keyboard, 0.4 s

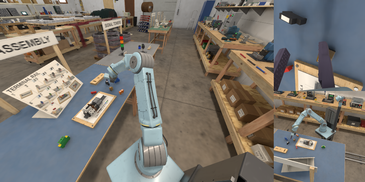R -231 521 704, -28 87 40, 95 32 -3, 48. Base. Camera 1466, 0 67 74, 100 0 0

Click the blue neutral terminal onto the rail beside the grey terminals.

> d2 f1 w15 k10 e24 j8
